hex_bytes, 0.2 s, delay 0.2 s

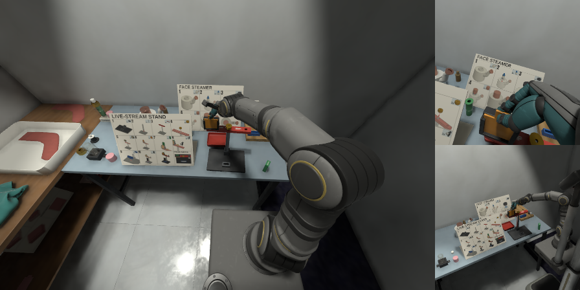R -28 430 509, -50 86 13, 22 -1 97, 0, tips 13 31 104, 20 42 105, 6 44 105. Base. Head 2 52. Camera 1543, 0 78 62, 100 0 0

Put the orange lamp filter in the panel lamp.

800800800800800800F3D7FB7EB8047FE81880C80181D803800800800800800
